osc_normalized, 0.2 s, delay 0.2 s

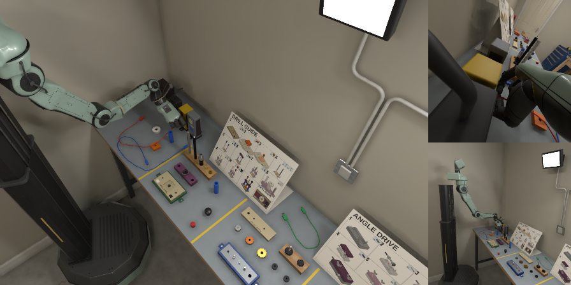R 600 244 56, 20 3 -98, 36 -93 4, 0, tips 22 41 128, 31 67 131, 8 54 75, -14 52 67. Base. Camera 510 -985 1379, 15 62 -77, 97 -23 0

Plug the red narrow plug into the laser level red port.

[0.000, 0.000, 0.000, 0.000, 0.000, 0.000, 1.00, 0.000, 0.000, 0.000, 0.000, 0.000, 0.000, 0.000, 0.000, 0.000, 0.000, 0.000, 0.000, 0.000, 0.000, 0.000]
